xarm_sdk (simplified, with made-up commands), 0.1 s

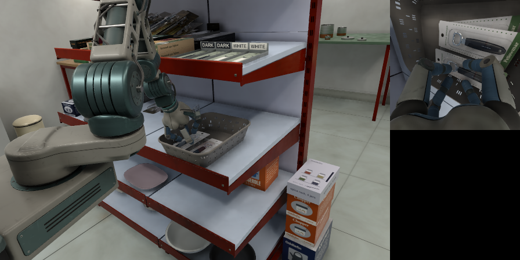R 570 -55 64, 50 -5 -86, -54 76 -36, 41, tips 0 -23 154, 37 0 157, 0 37 157, -20 0 153. Camera -245 -553 511, 79 45 -41, 46 -88 -8
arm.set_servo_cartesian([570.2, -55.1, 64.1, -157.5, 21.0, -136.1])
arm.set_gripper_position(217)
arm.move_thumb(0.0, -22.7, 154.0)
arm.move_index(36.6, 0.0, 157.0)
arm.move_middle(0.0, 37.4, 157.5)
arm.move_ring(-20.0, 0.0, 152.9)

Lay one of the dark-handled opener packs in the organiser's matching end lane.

arm.set_servo_cartesian([568.4, -54.3, 94.0, -157.5, 20.9, -136.1])
arm.set_gripper_position(136)
arm.move_thumb(0.0, -23.1, 154.4)
arm.move_index(22.2, 0.0, 152.2)
arm.move_middle(0.0, 22.6, 153.1)
arm.move_ring(-19.8, 0.0, 152.9)
